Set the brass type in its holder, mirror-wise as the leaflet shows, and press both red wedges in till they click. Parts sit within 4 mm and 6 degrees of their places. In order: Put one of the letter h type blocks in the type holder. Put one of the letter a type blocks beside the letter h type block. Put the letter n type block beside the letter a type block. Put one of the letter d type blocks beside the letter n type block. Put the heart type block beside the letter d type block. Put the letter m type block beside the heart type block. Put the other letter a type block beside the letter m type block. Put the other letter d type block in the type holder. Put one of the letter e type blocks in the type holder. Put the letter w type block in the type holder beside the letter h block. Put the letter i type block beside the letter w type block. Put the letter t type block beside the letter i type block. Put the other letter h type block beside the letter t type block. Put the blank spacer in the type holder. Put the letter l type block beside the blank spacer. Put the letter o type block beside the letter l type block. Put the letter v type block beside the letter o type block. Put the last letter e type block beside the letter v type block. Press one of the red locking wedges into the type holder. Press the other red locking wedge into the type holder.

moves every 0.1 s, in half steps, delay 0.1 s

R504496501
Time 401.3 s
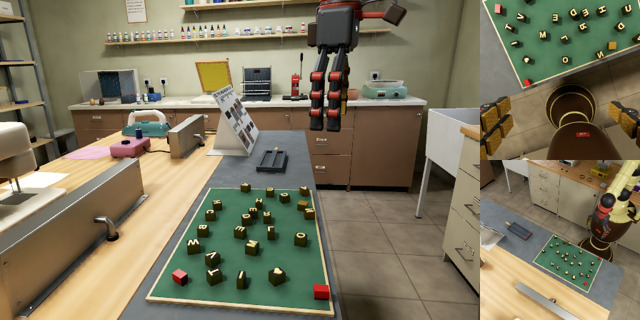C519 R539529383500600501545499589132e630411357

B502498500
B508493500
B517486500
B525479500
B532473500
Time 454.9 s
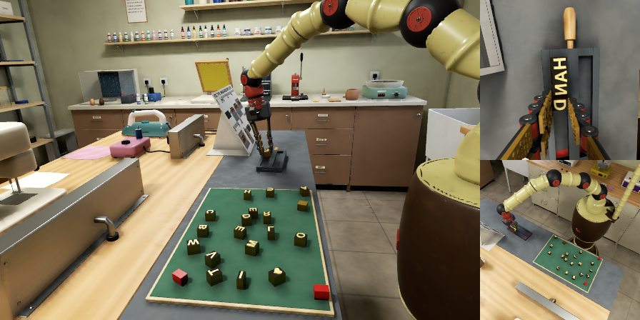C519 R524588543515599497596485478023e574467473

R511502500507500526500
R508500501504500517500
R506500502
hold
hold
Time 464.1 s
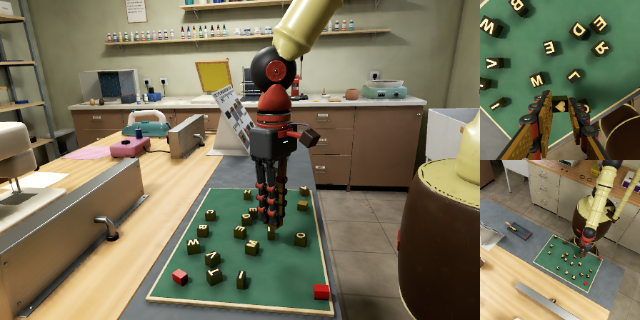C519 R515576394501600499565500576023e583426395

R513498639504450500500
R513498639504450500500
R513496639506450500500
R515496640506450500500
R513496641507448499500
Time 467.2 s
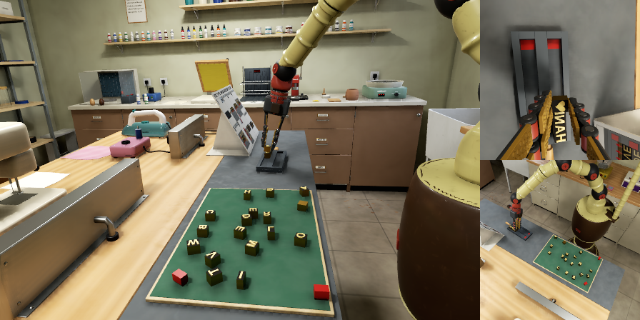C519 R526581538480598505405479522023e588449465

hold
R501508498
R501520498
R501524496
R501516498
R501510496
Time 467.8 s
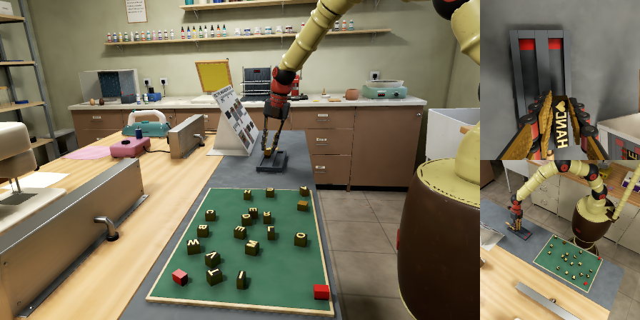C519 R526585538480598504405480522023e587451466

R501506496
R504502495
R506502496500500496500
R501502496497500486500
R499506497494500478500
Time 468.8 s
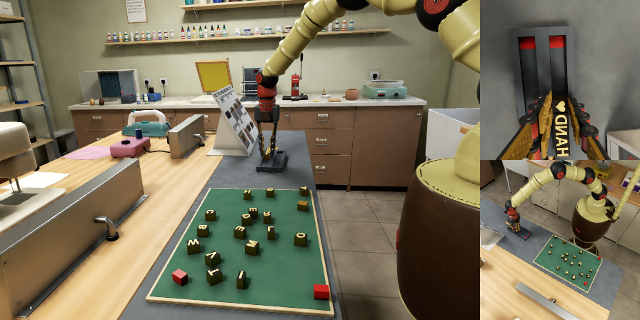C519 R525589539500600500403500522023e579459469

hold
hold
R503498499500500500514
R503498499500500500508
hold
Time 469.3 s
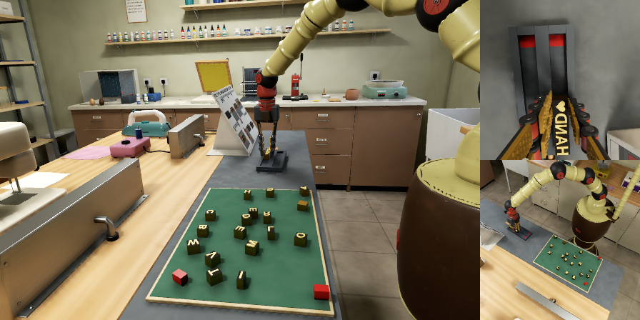C519 R525589539500600500403500522023e579460470

hold
hold
hold
hold
hold
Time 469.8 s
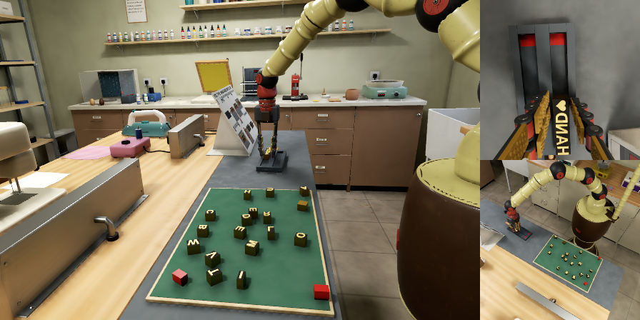C519 R525589539500600500403500522032e579460470

hold
R501488498
R501478498
R501464498
R502458494500500500504
R500456483500502500500
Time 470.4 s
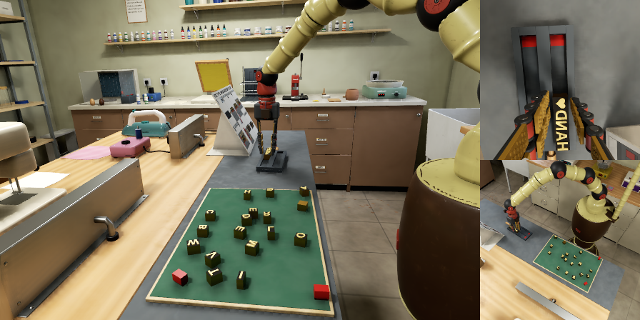C519 R525586539500600500403500522032e579458469

R496460466500504500500
R489466435500506500500
R486474406501508498500
R484482379501510498500
R480484367500512500500
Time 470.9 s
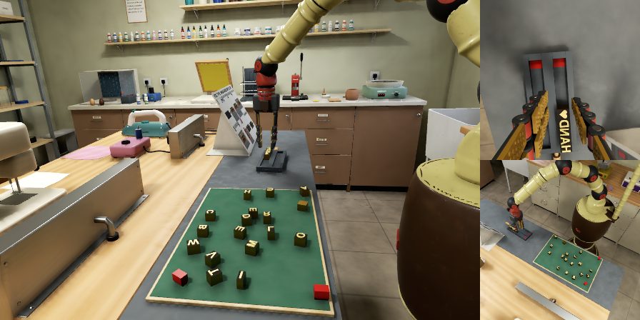C519 R523578527500600500404500526036e580449460

R478492360498512499500
R478496360498510499500
R478498360498510499500
R480498361497508501500
R480496361497506501500
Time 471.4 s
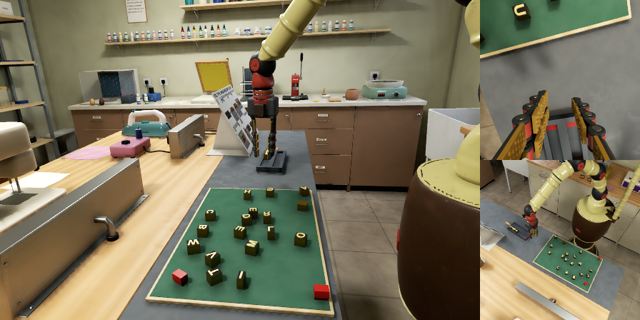C519 R517576492500600501407500536036e580438441

R480498361498506499500
R478496362498506499500
R478498362
R479498363497502501500
R480498361497502501500
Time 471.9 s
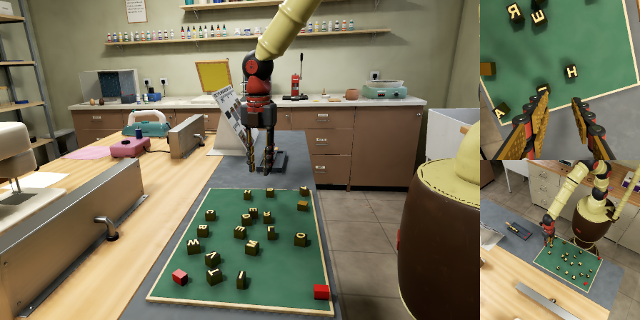C519 R511576456500600501408500540036e579432423

R478496362497502501500
R479498363
R479500364
R479502363496502499500
R479508363
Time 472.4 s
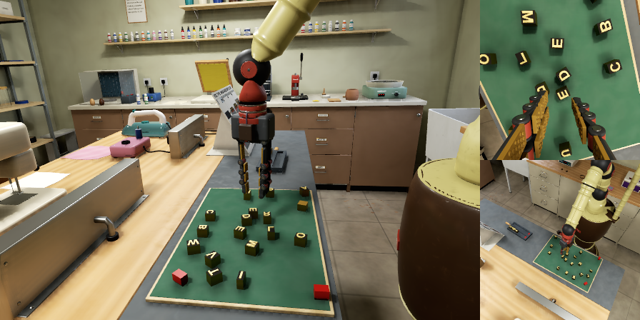C519 R505576421500600502409499542036e577430407

R479512364
R481514376497500501500
R485516393
R489514425
R493510454497502501500
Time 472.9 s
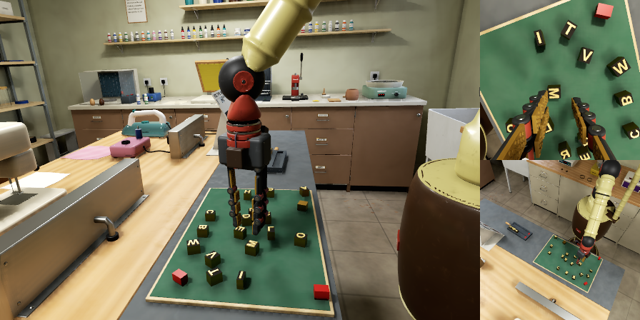C519 R500580385500600501410500543036e571434391

R497504480
hold
hold
hold
R502498501
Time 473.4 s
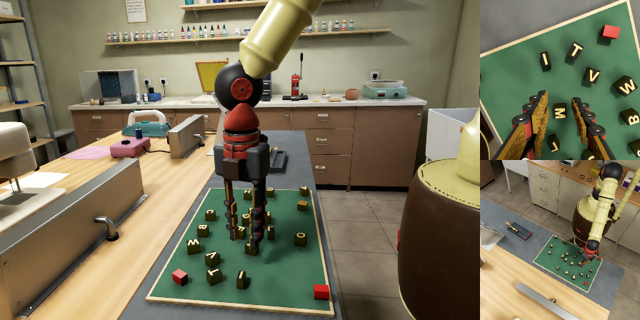C519 R499582381500600500410500543036e570435389

hold
R503498503
R502498505
hold
hold
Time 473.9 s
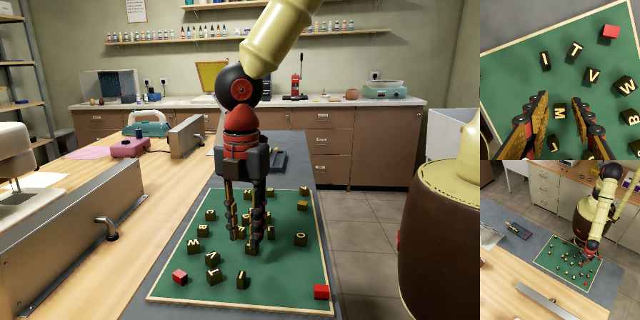C519 R499582382500600500410500543036e570435390

hold
R510502513
R516506524
R519512529
R516514524
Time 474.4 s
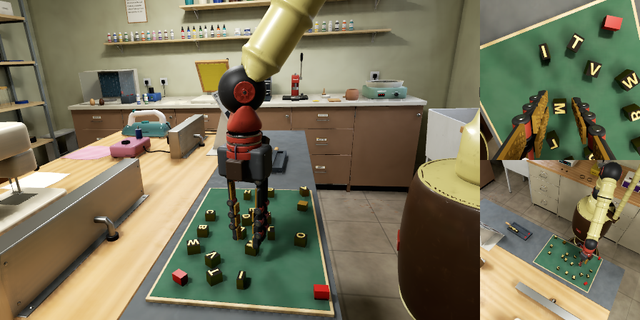C519 R501583385500600500410500543036e570435391

R512522513500498500500
R506524507500498500482
R503518503
R502508501
R504502501
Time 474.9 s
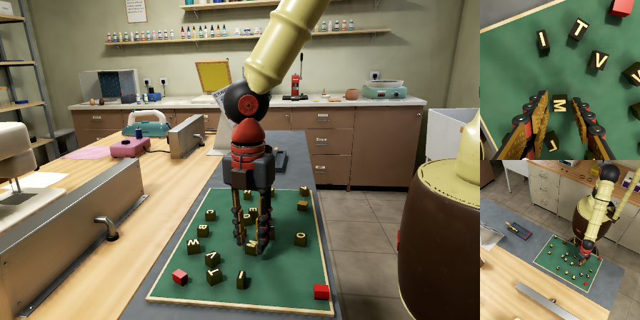C519 R502589387501600500409500542036e568437392

hold
hold
hold
hold
hold
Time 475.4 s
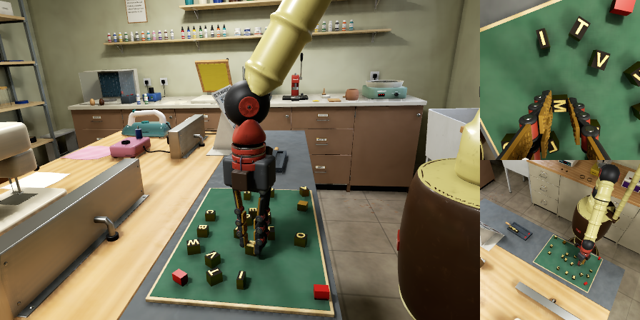C519 R502590387500600500409500542024e568438392

hold
hold
R502494501
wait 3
R504486500
R504474500
R502458501
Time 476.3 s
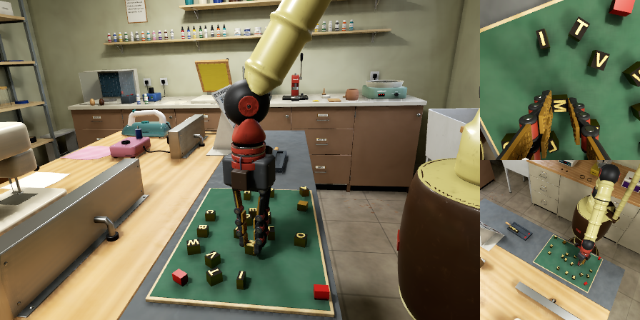C519 R502588387500600500409500542024e569436392

R503450503
R505452515
R509462532
R512472563
R517478593
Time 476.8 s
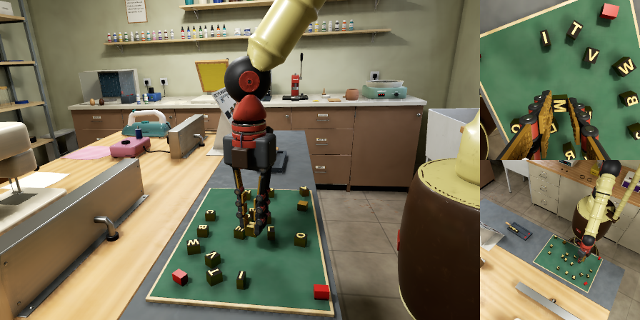C519 R503578392500600500409500542024e575431396

R521482620499498502500
R524488634501498503500
R526494640
R523496641506498502500
R523496641505498504500
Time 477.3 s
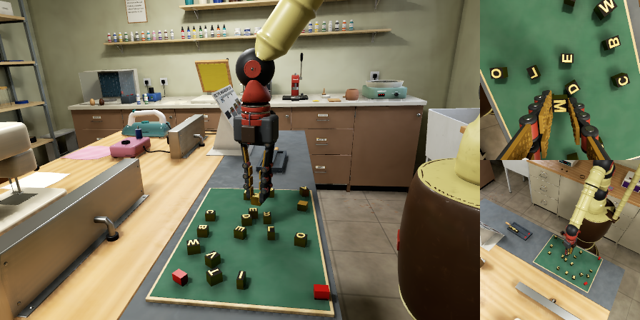C519 R508576420499600499409500542024e579429407

R523496641505498504500
R523496641505498504500
R523496641505498504500
R523496641504496506500
R523496643504494506500
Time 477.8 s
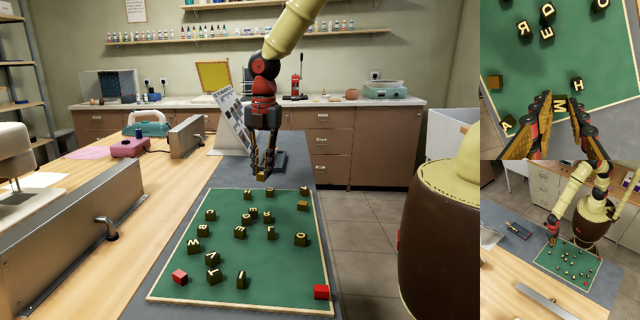C519 R513576456496600501408496540024e582431423

R525496643506494507500
R525498641506494507500
R523500641505492509500
R522502640505490509500
R521506642507488509500
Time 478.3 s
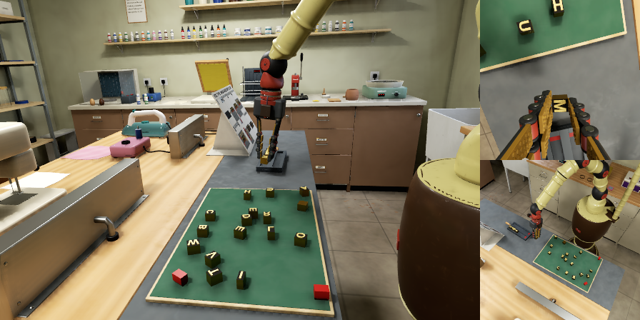C519 R519576493490599502407490534024e585435440

R522510640506488511500
R521512627504490510500
R517512608505490509500
R511510575504492506500
R506508545505494504500
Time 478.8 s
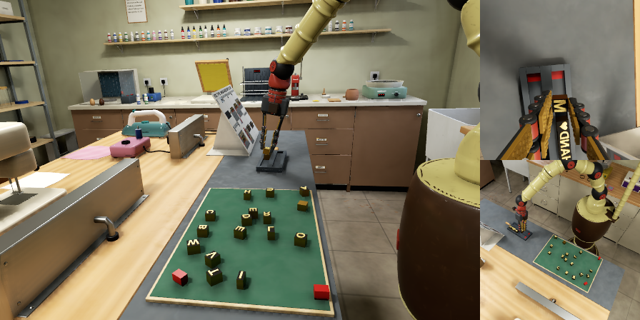C519 R525579527482598503405482524024e588445458

R503504519503498503500
R501498503
hold
hold
hold
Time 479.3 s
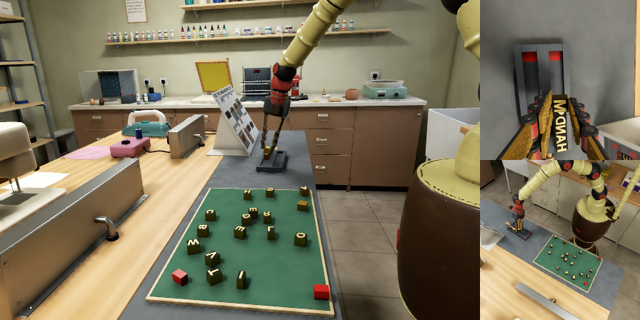C519 R526581533480598504405479522024e588448462

hold
R499496497
R498496495
hold
hold
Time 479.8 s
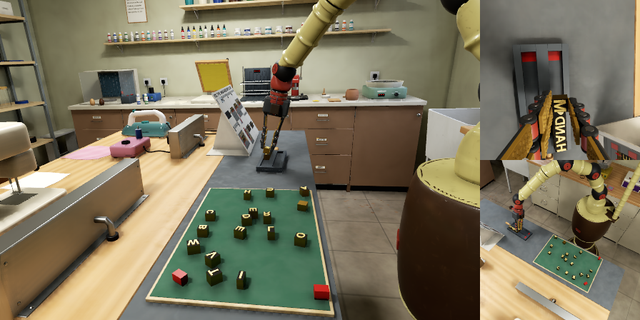C519 R525581533480598504405479522024e588448462

hold
R503508499
R502520501
R501524498
R501516498
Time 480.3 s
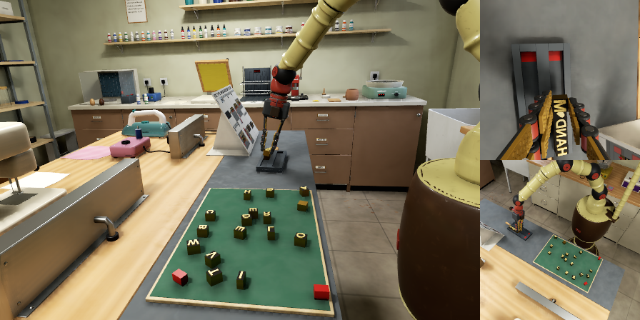C519 R525584533480598504405479522024e587449463

R501508496
R503504497
R506502496501500498500
R506502496500500496500
R501504496497500486500
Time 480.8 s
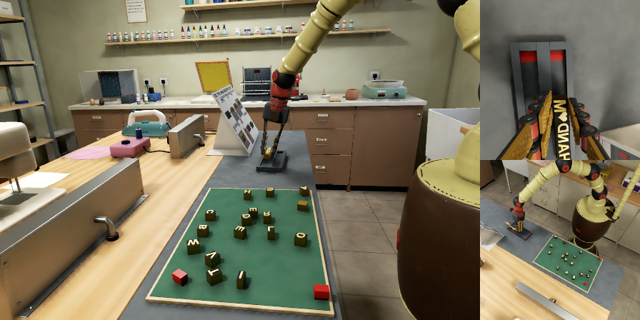C519 R526587533480598504405479522024e587451464

R497506497496500479500
R494508500494500472500
R495508502495500474500
R499504504498500484500
R501498503
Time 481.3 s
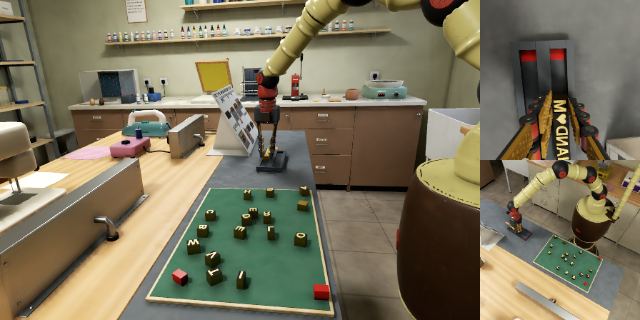C519 R524589534499600500403499522024e579457466

R504496501
hold
hold
R502496501501500498515
R502496501501500498508
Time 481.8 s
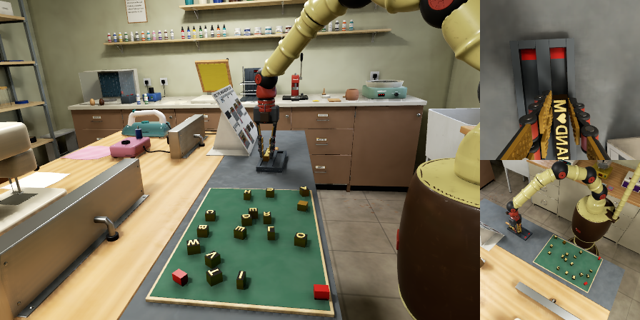C519 R524589534500600500403500522023e578458467

hold
R503496499
hold
R500496496
hold
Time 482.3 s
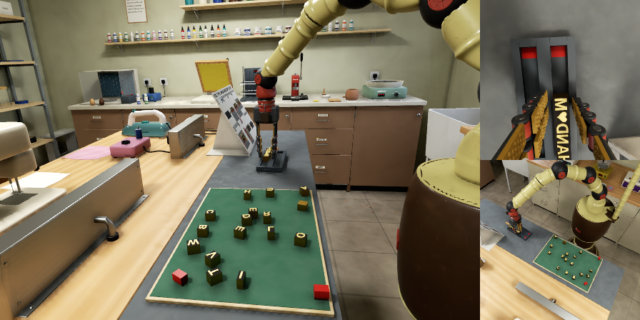C519 R524589535500600500403500523033e578459467

hold
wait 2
R501488498
R501478498
R501464496
R502458494500500500504
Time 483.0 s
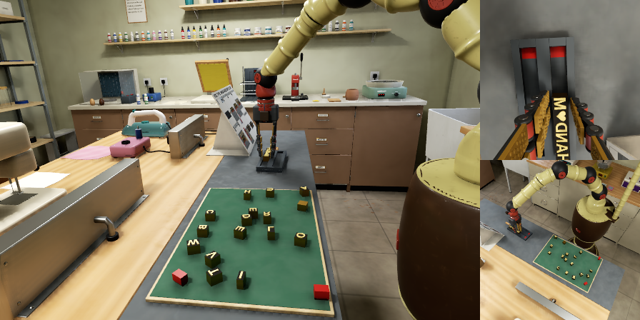C519 R524588535500600500403500522032e578458467

R504456484500506500500
R506460468500514500500
R512466438500526500500
R515472413500538500500
R521480388500548500500
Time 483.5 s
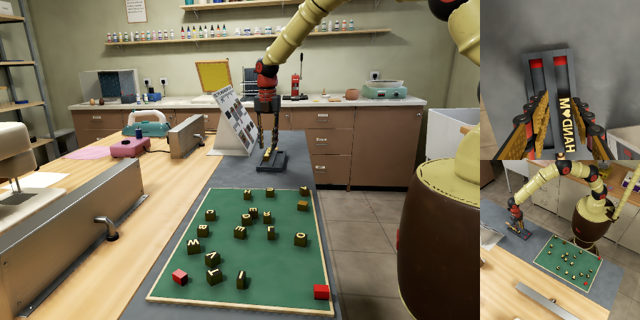C519 R526578526500600500406500535036e582446457

R524486376498554499500
R524492370498556499500
R523498371498558499500
R523502371498556499500
R524504370498554499500
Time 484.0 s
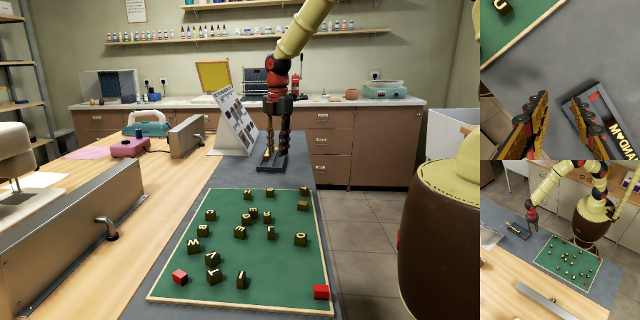C519 R531576498499600501431499572036e587435442

R524508370498552499500
R523512371496550499500
R521516383496546499500
R518516402498538499500
R515516431498526499500
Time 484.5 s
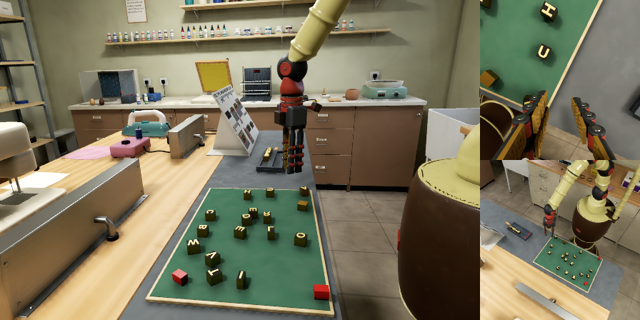C519 R536579465500600501470499595036e592428426

R511512457498516499500
R506506481
R502500494497502501500
hold
hold
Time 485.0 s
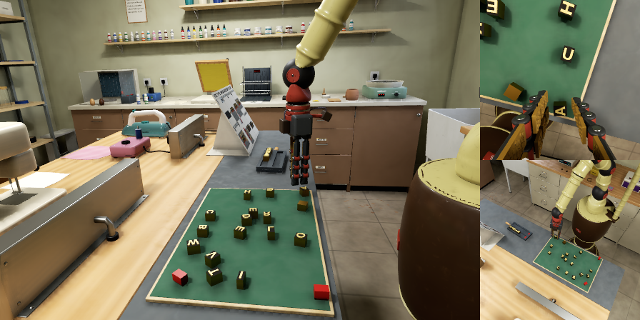C519 R538582454500600500483500599036e592428422

hold
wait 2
R504498501
hold
hold
R502496501
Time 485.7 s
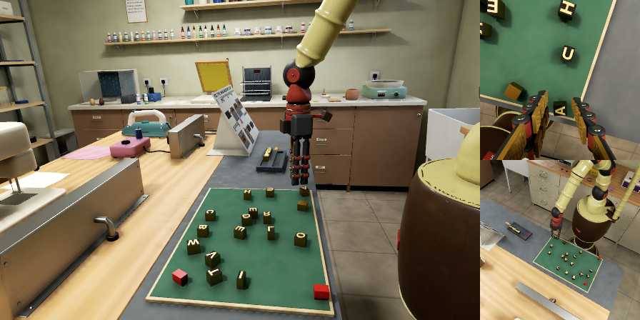C519 R538582455500600500483500599036e592428422

hold
R508500501
R520504504
R530512506
R531518504
R525522503
R512524503
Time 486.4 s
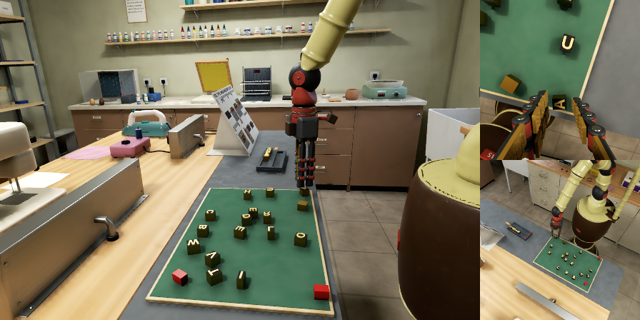C519 R543584455500600500483500599036e593428423

R506522502500500500482
R502516501
R503506499
hold
hold
